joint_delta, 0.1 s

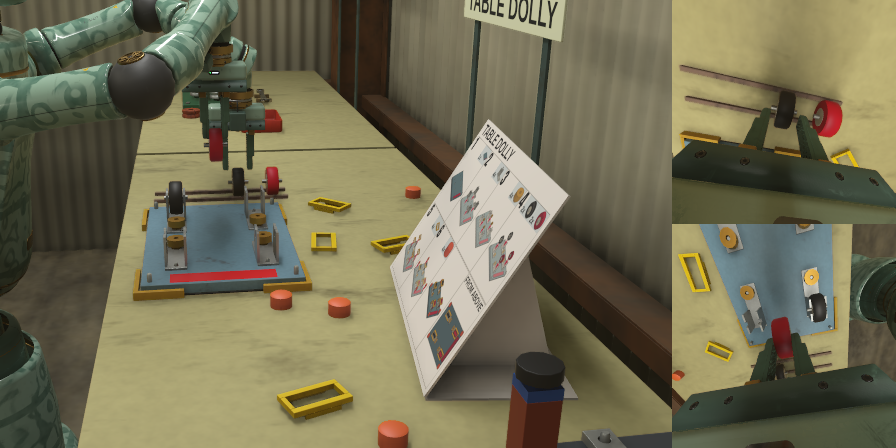R joints 116 27 -77 96 -128 135 112, 514 -103 180, 0 0 -100, -100 -1 0, 22. L joints 130 18 -118 87 140 -86 -6, 564 85 69, 0 0 -100, 100 -1 0, 38. Torso joints 188. Base. Camera 458 -1515 495, 18 93 -33, 98 -19 2

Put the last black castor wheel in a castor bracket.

R500500500500500500500478 L490501498503485510501500 B500500500
